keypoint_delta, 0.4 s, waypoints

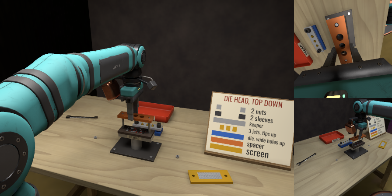R -54 364 728, 0 100 0, -31 0 -95, 40. Base. Camera 519, 0 38 93, 100 0 0

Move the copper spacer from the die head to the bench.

R485482456498499489504499509 B500500500
